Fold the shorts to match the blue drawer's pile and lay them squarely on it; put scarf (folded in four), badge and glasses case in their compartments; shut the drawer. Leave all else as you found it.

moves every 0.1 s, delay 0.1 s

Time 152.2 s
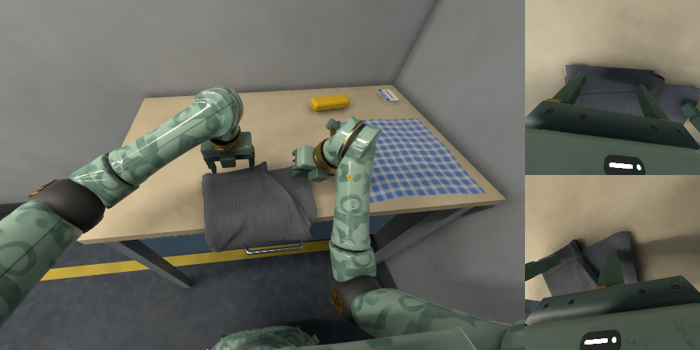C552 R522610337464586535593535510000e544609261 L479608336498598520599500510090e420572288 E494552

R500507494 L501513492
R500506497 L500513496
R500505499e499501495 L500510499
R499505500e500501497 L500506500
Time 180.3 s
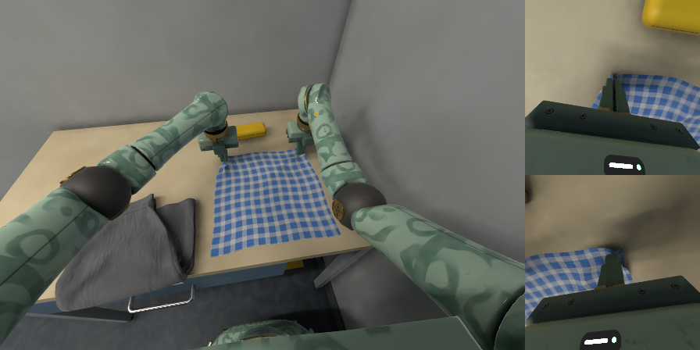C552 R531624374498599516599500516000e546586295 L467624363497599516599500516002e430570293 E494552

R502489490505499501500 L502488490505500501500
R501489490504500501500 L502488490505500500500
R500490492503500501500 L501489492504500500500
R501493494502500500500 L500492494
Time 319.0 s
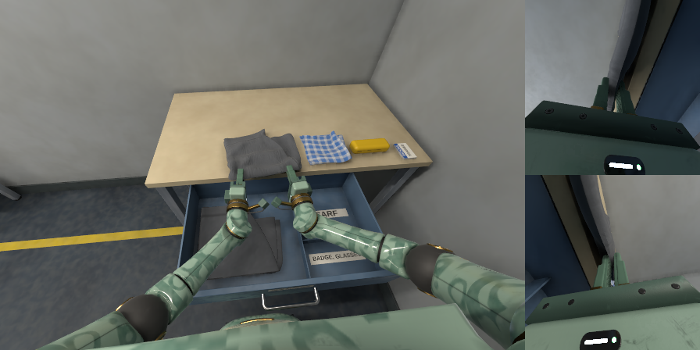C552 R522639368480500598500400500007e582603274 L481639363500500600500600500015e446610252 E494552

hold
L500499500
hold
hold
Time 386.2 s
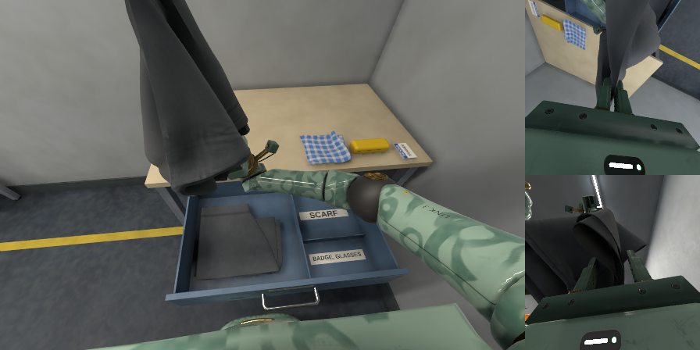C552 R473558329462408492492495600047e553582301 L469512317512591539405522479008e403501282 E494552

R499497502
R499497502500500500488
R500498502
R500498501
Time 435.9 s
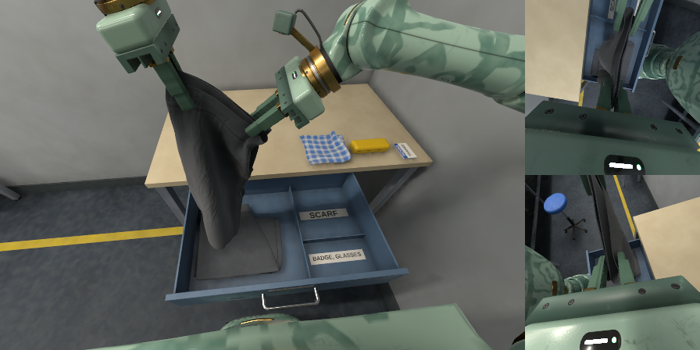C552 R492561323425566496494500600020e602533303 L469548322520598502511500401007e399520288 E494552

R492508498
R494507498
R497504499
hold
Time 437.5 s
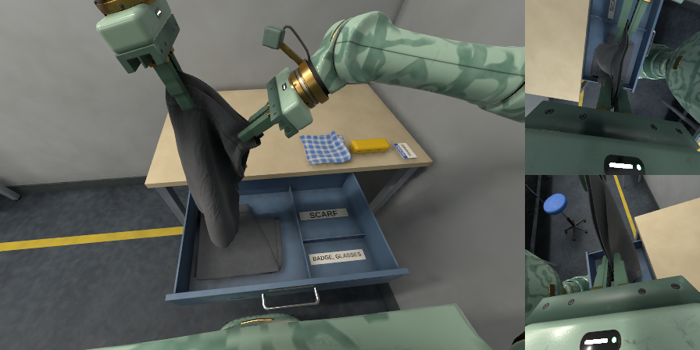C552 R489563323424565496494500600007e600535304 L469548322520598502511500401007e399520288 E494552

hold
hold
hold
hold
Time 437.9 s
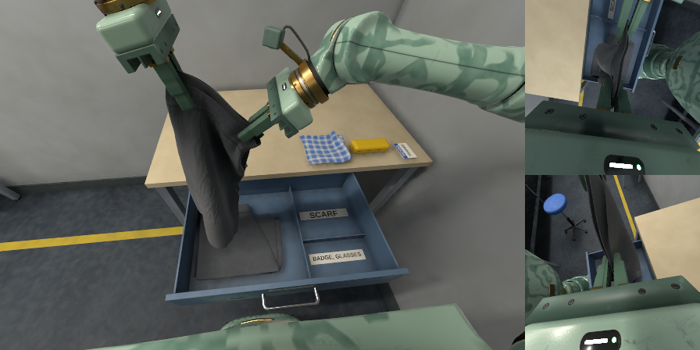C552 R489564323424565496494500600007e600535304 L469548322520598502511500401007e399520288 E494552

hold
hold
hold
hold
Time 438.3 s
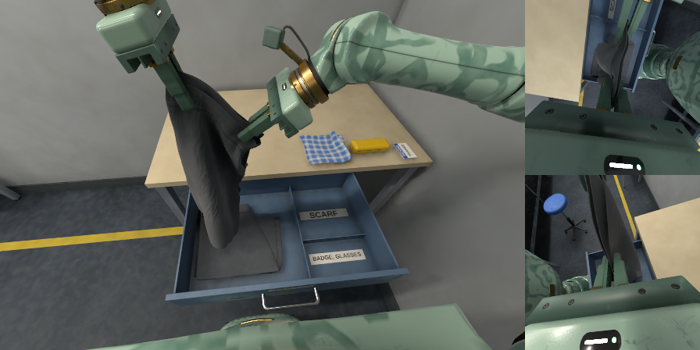C552 R489564323424565496494500600007e600535304 L469548322520598502511500401007e399520288 E494552

hold
hold
hold
hold
hold
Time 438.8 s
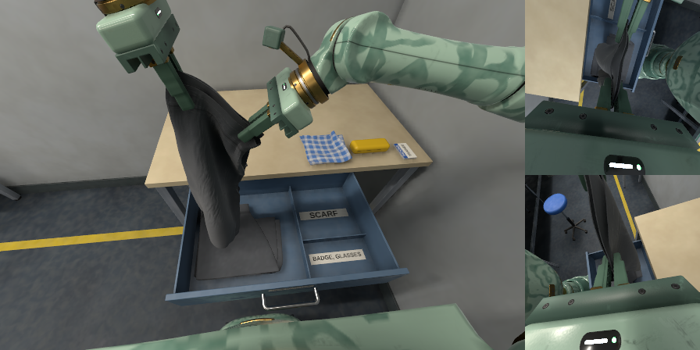C552 R489564323424565496494500600007e600535304 L469548322520598502511500401007e399520288 E494552

hold
hold
hold
hold
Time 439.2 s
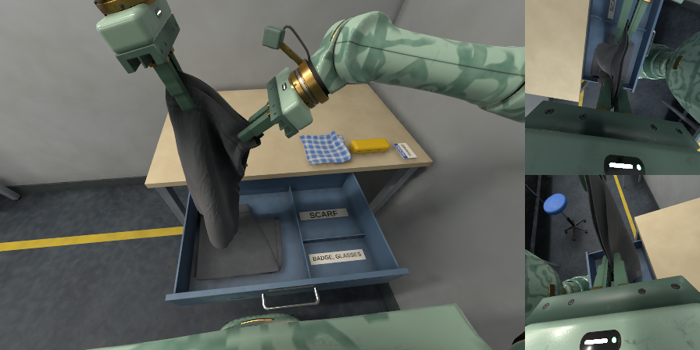C552 R489564323424565496494500600007e600535304 L469548322520598502511500401007e399520288 E494552

hold
hold
hold
hold
hold
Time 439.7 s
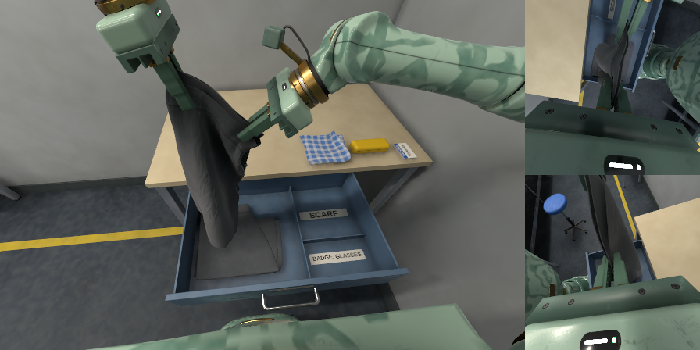C552 R489564323424565496494500600007e600535304 L469548322520598502511500401007e399520288 E494552

hold
hold
hold
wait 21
R500500498500500500518
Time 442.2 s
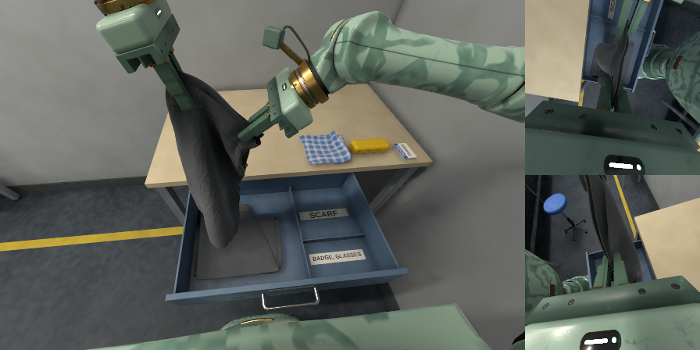C552 R489564323424565496494500600007e600535304 L469548322520598502511500401007e399520288 E494552

R499500498500500500531
R499501498
R499501498
R499500498
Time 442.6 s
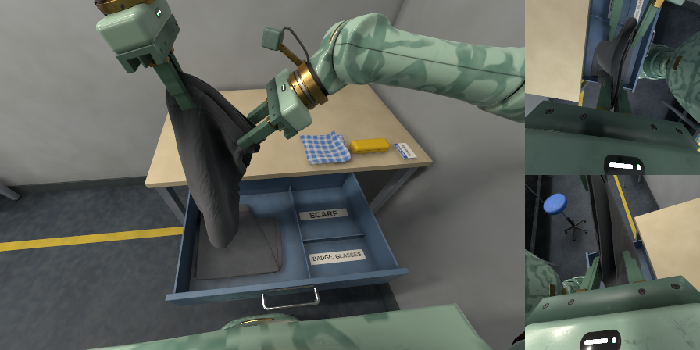C552 R489564322424565496494500600038e600535304 L469548322520598502511500401007e399520288 E494552

hold
hold
hold
hold
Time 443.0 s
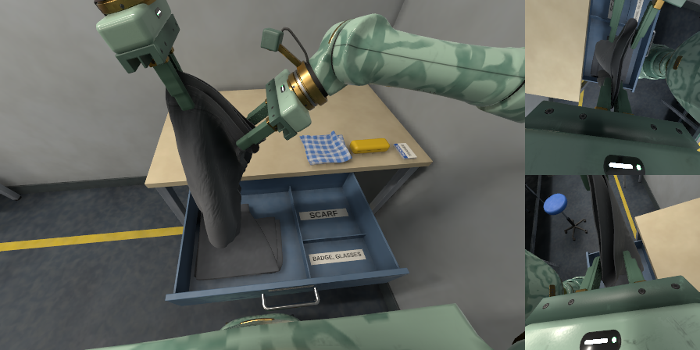C552 R488564322424565496494500600038e600535304 L469548322520598502511500401007e399520288 E494552

hold
hold
hold
hold
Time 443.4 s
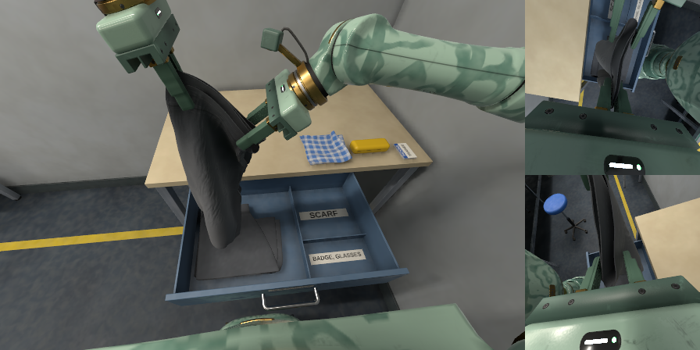C552 R488564322424565496494500600038e600535304 L469548322520598502511500401007e399520288 E494552

hold
hold
hold
hold
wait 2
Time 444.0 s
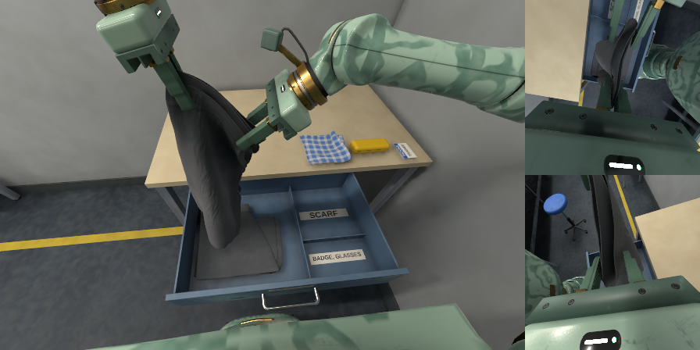C552 R488564322424565496494500600038e600535304 L469548322520598502511500401007e399520288 E494552

hold
hold
hold
R500500499502502500503
R500500498504504500506
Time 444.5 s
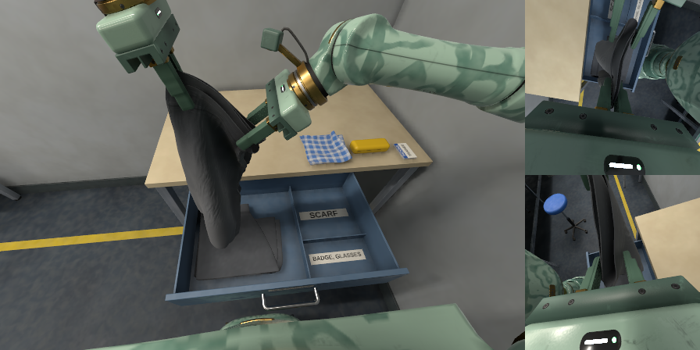C552 R488564322424565497495499600039e600535304 L469548322520598502511500401007e399520288 E494552

R500500497505506500500
R499500497507508500504
R499500498508509500500
R499500497508509500504
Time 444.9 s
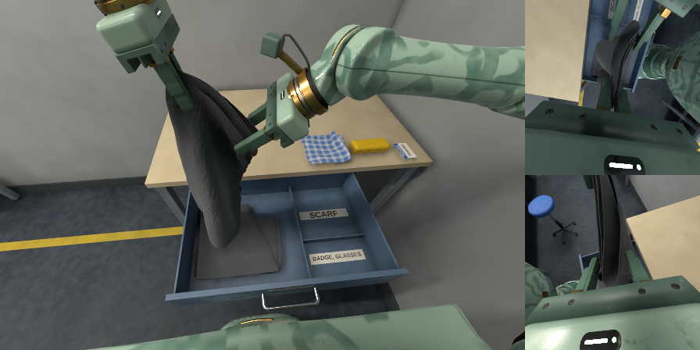C552 R488564321425565512506490599048e601532303 L469548322520598502511500401007e399520288 E494552

R499500497507508500500
R499500497507508500503
R499501498507508501500
R497502499507508501500
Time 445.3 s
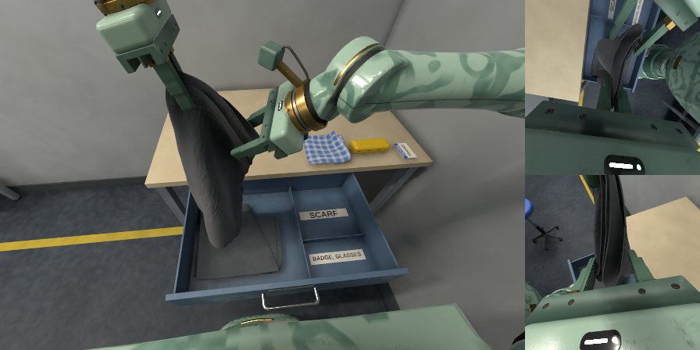C552 R488565320427562527518479596055e601531304 L469548322520598502511500401007e399520288 E494552

R495503501505506500500
R493504502503503500500
R492506503
R492507504501502500500e492502505
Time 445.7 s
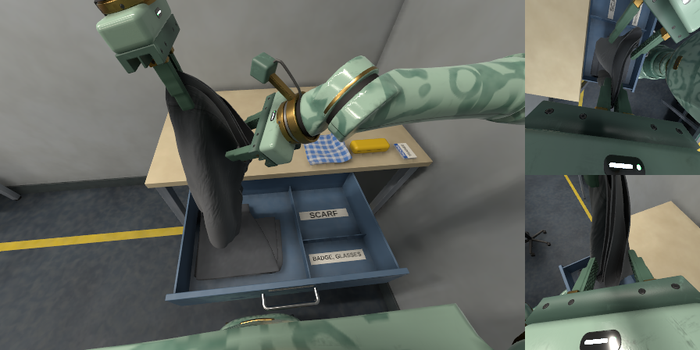C552 R485567321428560535524475594055e597533306 L469548322520598502511500401007e399520288 E494552

R493506503
R495504502501501500500
R498503501
hold
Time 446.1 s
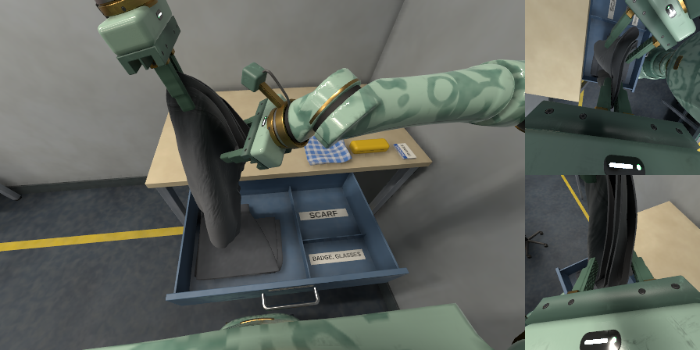C552 R483569323429560536525474593055e594534307 L469548322520598502511500401007e399521288 E494552

hold
R500499499
hold
hold
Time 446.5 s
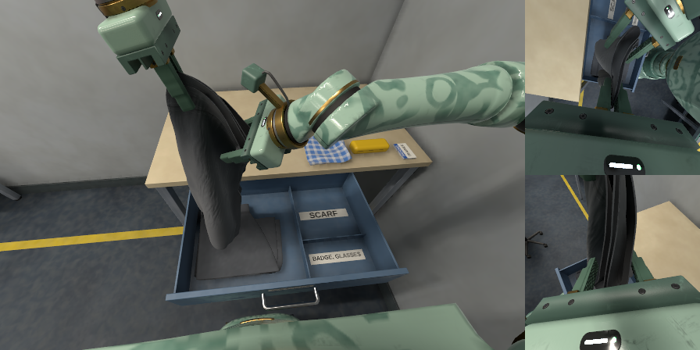C552 R483569323429560536525474593055e594534307 L469548322520598502511500401007e399521288 E494552

hold
hold
hold
hold
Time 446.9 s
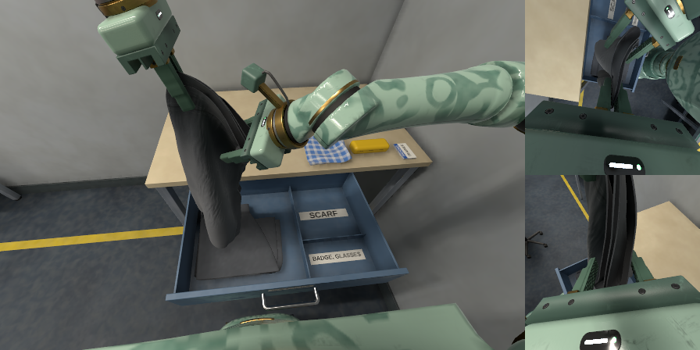C552 R483569323429560536525474593055e594534307 L469548322520598502511500401007e399521288 E494552

hold
hold
hold
hold
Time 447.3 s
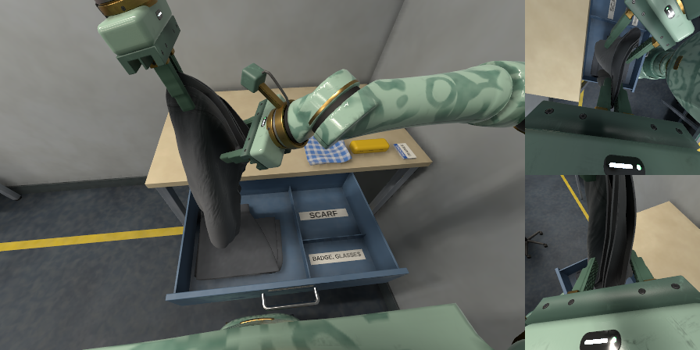C552 R483569323429560536525474593055e594534307 L469548322520598502511500401007e399521288 E494552

hold
hold
hold
hold
hold
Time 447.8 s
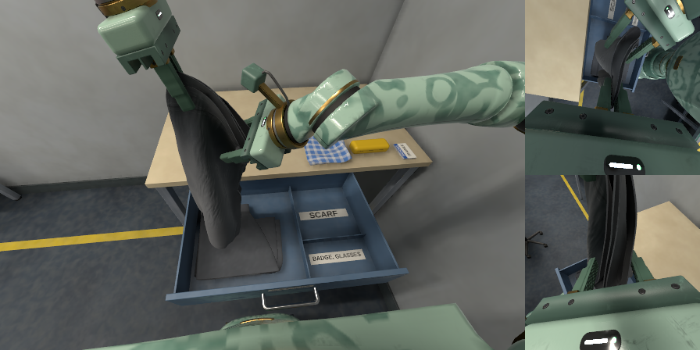C552 R483569323429560536525474593055e594534307 L469548322520598502511500401007e399521288 E494552

hold
R499499499499499500491
R499499498497497500490
R499499497497496500490
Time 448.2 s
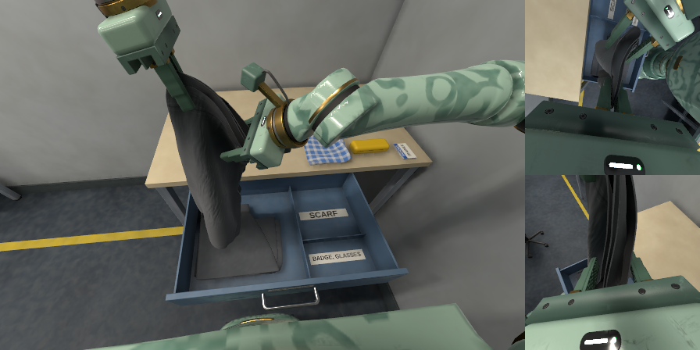C552 R482569323428561534523475594045e594534307 L469548322520598502511500401007e399521288 E494552

R499499498497496500490
R499499498497496500490
R499499498497496500490
R499499497497496500490
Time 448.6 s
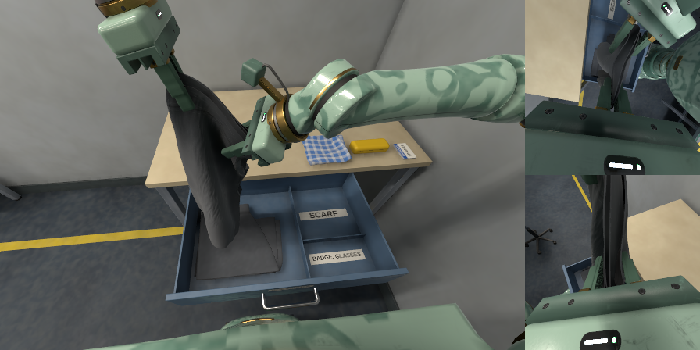C552 R482569322426562527518480596025e595533307 L469548322520598502511500401007e399521288 E494552

R499499498497496500500
R499499499498498500497
R500499499
hold
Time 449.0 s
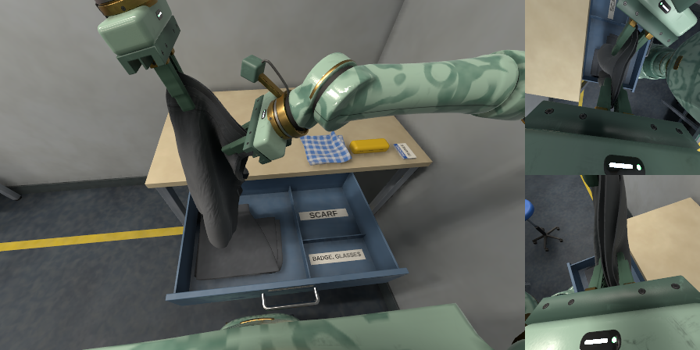C552 R482569322426563522515483597018e595532307 L469548322520598502511500401007e399521288 E494552

R500500499500500500494
hold
R500500499500500500494
R500499499500500500494
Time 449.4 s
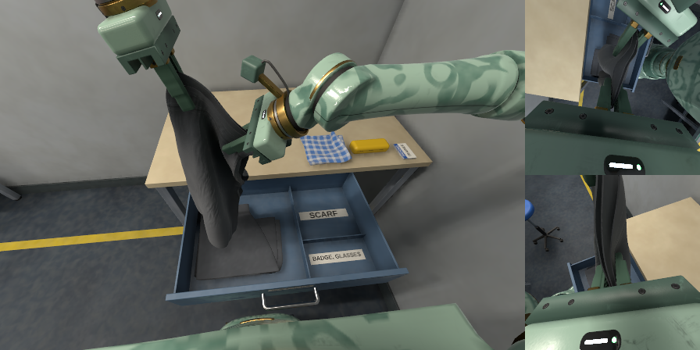C552 R482569321426563522515483597006e595532307 L469548322520598502511500401007e399521288 E494552

hold
hold
hold
hold
hold
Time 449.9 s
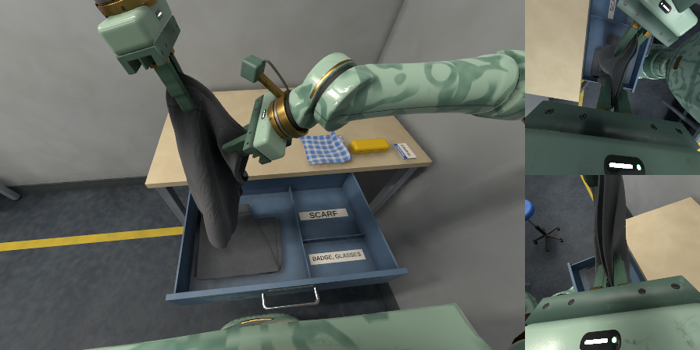C552 R482569321426563522515483597006e595532307 L469548322520598502511500401007e399521288 E494552

hold
hold
hold
hold
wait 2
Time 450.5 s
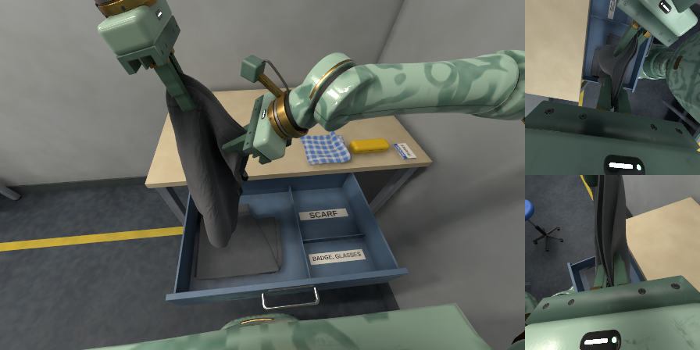C552 R482569321426563522515483597006e595532307 L469548322520598502511500401007e399521288 E494552

hold
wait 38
R501499500499499498500 L499499499501500499500
R502497501499499496500 L498499500501500498500
R502496502499498494500 L497499501500500497500
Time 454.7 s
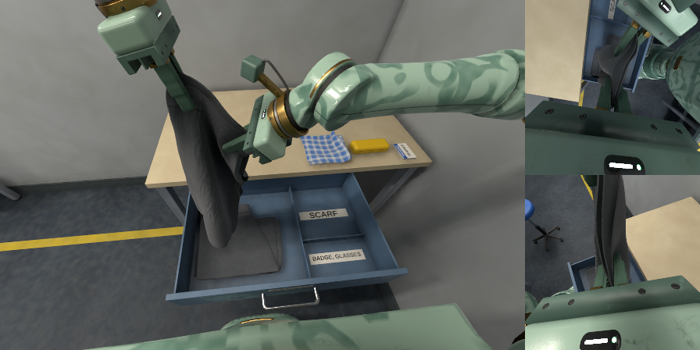C552 R482569322427565521514483598006e595530307 L469548322521598503511501401007e398521288 E494552

R502495503498498493500 L497499501500500497500
R503495503497498493500 L496500501500500497500
R504495502498498493500 L496500501500500497500
R503495502498498493500 L496499501501500497500
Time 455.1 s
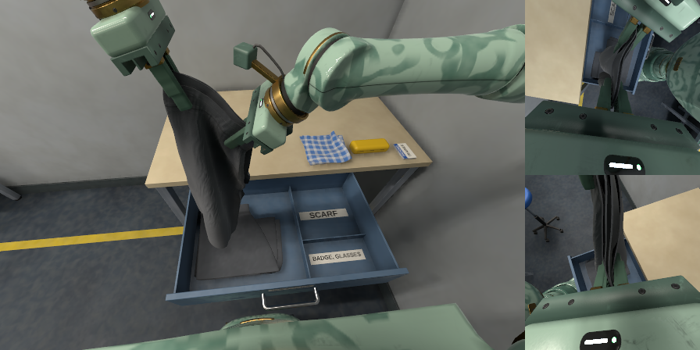C552 R483567323433572517509485598006e592525307 L468549323525597502511500401007e396524287 E494552

R503495503498498493500 L496499501501500497500
R503494503498497493500 L496499501500500496500
R504494503498497493500 L496500501500500496500
R503494503497498493500 L496500502501500497500
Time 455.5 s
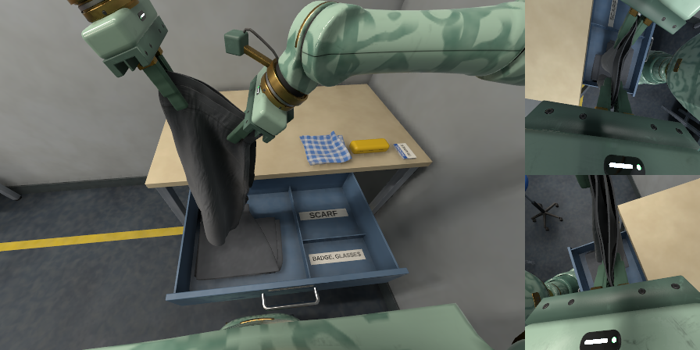C552 R484565325440579513504487599006e589520308 L466549324530595503510500401007e394526286 E494552

R503494502497498492500 L497500501501500497500
R502494502498497492500 L497499501500500497500
R501494502498498493500 L496499501500500497500
R500494502498498493500 L496500501501500497500
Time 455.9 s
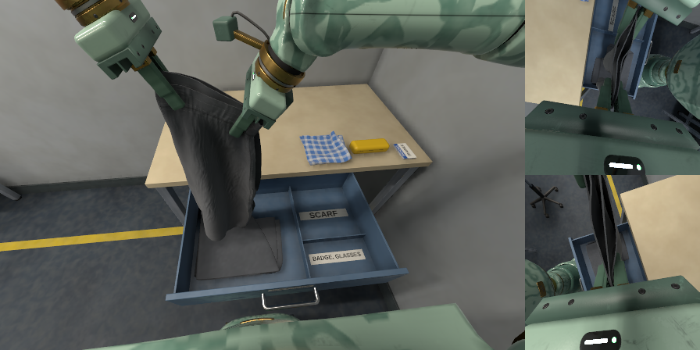C552 R486563326449586508499490600006e584516308 L464549325534594504511500401007e392529285 E494552

R500493503498498493500 L496500501501500497500
R500493503498497493500 L496500501500500496500
R500493502498497493500 L496500501500500496500
R500493502498498493500 L496500501501500497500e496510498
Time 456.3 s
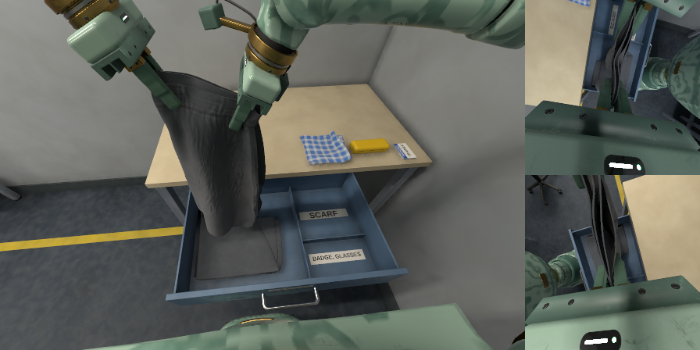C552 R486560327458591503495494600006e578512309 L463549325539592504511500401007e390532283 E494552

R500492502498498493500e483487499 L496499501501500497500
R500493502497498493500 L497500501500500497500
R500492502498498493500 L497499501500500497500
R500494502498498494500 L497500501500500497500
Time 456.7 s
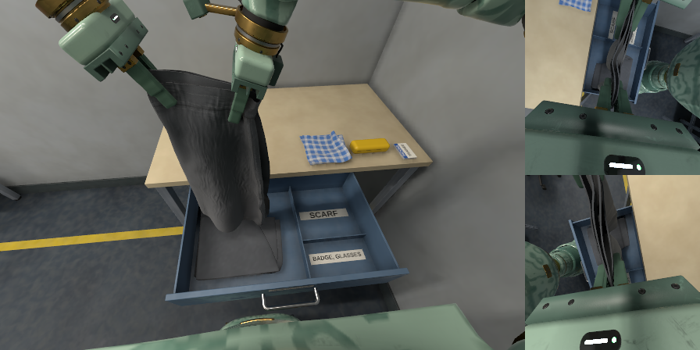C552 R485557328468595499491498600006e572507308 L461549326543590505511500401007e388534282 E494552

R500494501499498496500 L497500501
R500497500499499498500
hold
R501499499500500500500
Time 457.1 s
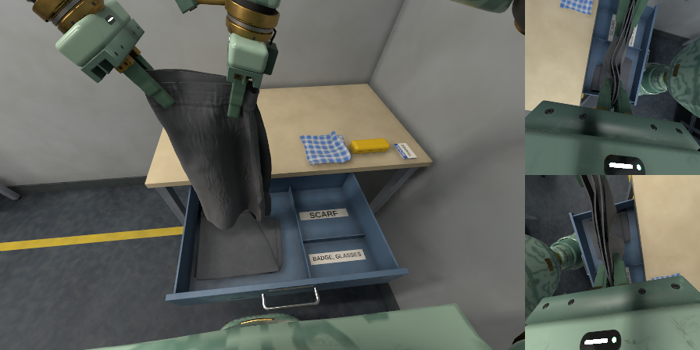C552 R485556329474596497489500599006e569506308 L460549326545589505511500401007e388535282 E494552

hold
hold
hold
hold
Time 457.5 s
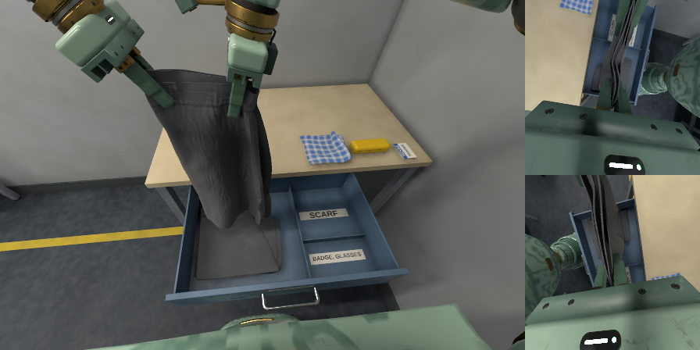C552 R485556329474596497489500599006e569506308 L460549326545589505511500401007e388535282 E494552

hold
hold
hold
hold
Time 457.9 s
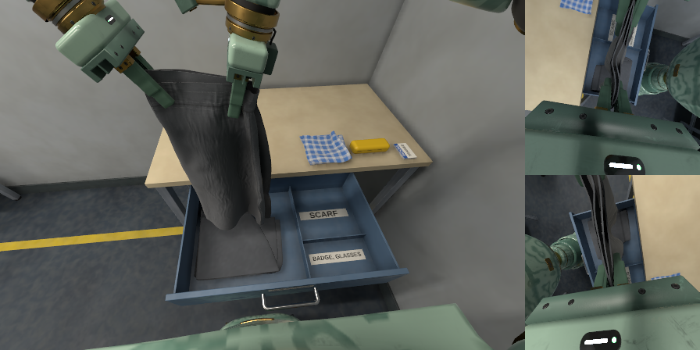C552 R485556329474596497489500599006e569506308 L460549326545589505511500401007e388535282 E494552

hold
hold
hold
hold
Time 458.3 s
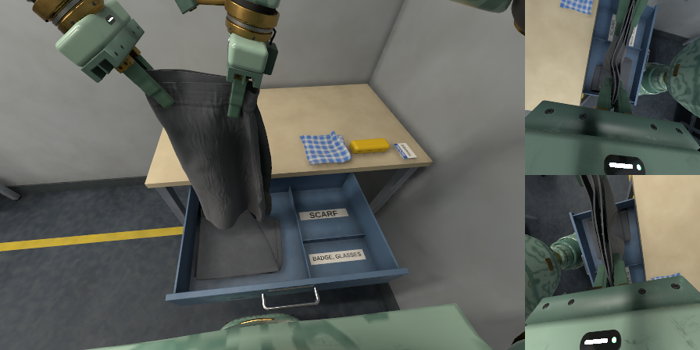C552 R485556329474596497489500599006e569506308 L460549326545589505511500401007e388535282 E494552

hold
hold
hold
hold
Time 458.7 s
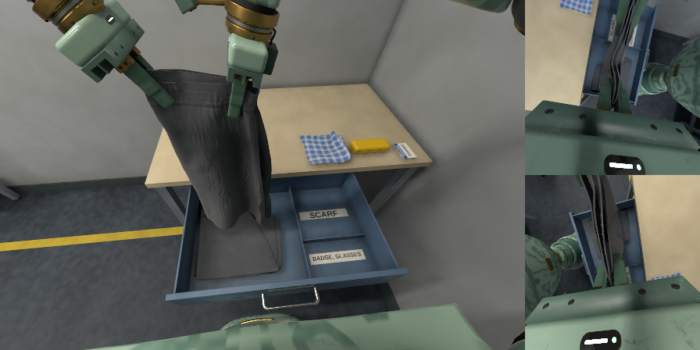C552 R485556329474596497489500599006e569506308 L460549326545589505511500401007e388535282 E494552

hold
hold
hold
hold
